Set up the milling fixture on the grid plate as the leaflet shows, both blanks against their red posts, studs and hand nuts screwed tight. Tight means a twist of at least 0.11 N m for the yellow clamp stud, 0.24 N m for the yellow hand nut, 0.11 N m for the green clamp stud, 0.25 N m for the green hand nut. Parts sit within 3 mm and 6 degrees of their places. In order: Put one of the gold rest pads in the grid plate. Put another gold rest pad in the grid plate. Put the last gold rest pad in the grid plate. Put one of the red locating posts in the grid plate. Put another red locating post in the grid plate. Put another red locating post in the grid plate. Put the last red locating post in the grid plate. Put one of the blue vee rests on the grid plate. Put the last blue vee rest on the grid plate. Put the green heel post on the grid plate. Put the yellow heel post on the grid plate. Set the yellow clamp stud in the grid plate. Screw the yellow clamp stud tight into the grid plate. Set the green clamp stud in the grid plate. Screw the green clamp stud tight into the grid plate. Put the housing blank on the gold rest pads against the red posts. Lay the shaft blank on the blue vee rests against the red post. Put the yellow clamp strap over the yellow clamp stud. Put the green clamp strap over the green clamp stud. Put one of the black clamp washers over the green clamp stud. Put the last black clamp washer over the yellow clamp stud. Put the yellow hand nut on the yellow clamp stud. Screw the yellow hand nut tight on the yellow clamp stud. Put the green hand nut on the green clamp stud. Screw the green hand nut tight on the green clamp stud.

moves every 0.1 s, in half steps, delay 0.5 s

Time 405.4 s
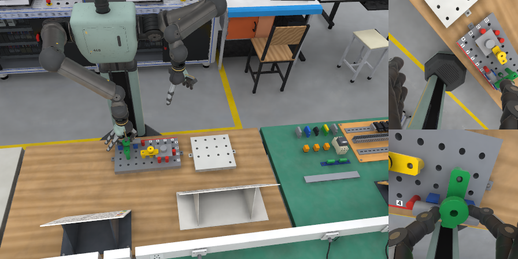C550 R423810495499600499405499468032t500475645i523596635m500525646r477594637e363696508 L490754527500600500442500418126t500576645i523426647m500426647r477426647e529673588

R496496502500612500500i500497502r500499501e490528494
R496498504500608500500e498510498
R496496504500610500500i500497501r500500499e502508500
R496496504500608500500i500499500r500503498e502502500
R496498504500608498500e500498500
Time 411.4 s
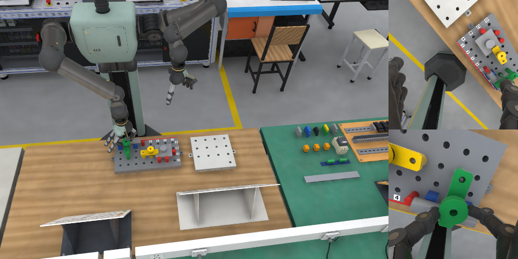C550 R423810495499600500410499457033t500474644i523594636m500525646r477594636e364695508 L490754527500600500442500418126t500576645i523426647m500426647r477426647e529673588

R496498500500612500500i500499501r500495503
R494498500500610500500i500502499e492528496
R494498502500610500500e500508500
R494498502500610500500e502502500
R496498502500610500500e506496502
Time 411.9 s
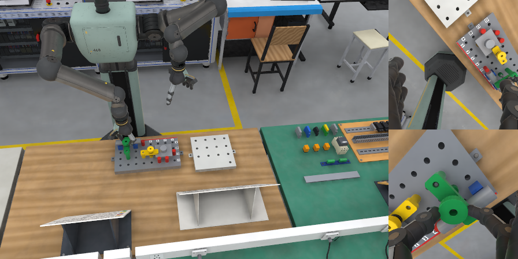C550 R424810495499600500417500556033t500474644i523588641m500525646r477586641e359705505 L491754527500600500442500418126t500576645i523426647m500426647r477426647e529673588

R496498502500610500500
R494498504500608500500e502502500
R494498504502610500500e502498500
R496498504502608500500e506498502
R496498506500608500500e502504500
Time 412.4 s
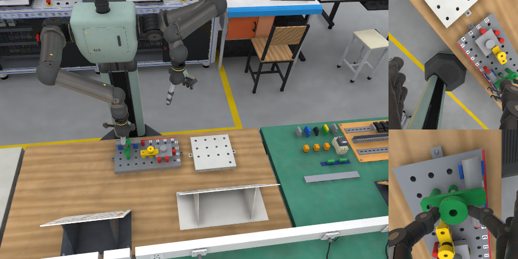C550 R424810495499600500508501600033t500474644i523589640m500525646r477583643e357710504 L491753527500600500442500418126t500576645i523426647m500426647r477426647e529673588

R496498506500608500500e502502500
R496498506502608500500e506496502
R498498506502608500500e506498502
R498498506500610500500e502500500
R498498506500608500500t500514495m500477492e502508500
